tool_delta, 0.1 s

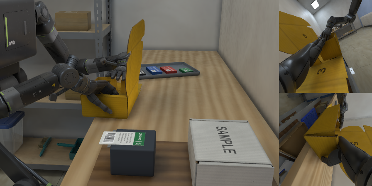R -103 449 1156, 66 75 -7, 16 -5 99, 19, tips 14 29 124, 21 63 125, 4 63 126, -13 64 122, -28 66 109. L -104 467 1416, -14 78 -61, -5 61 79, 30, tips 55 -104 75, 27 -144 97, 4 -153 102, -18 -145 97, -40 -123 85. Base. Camera 1302, 0 32 95, 100 -1 0

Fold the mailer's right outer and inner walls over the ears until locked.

R503499504500499500498t501501500i501499500m500500500r500500500l500501500 L500504506498501499502t501502502i500500500m500500500l499504505
